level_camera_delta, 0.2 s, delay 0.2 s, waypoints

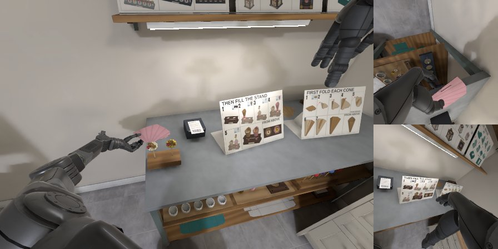R 265 90 273, 0 100 0, 47 0 88, 96, tips 15 -12 123, 21 106 124, 4 106 125, -13 107 122, -28 104 102. L -298 640 629, 76 0 65, 0 -100 0, 40, tips 15 -20 125, 23 -74 125, 6 -74 125, -10 -40 66, -22 -39 60. Base. Head 28 40. Camera 640, 0 64 77, 100 0 0

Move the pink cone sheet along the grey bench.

R499500500500500500500 L503500502500499500496t500496500i500502500m500503500r500500500l500500500 B500500500 E499500
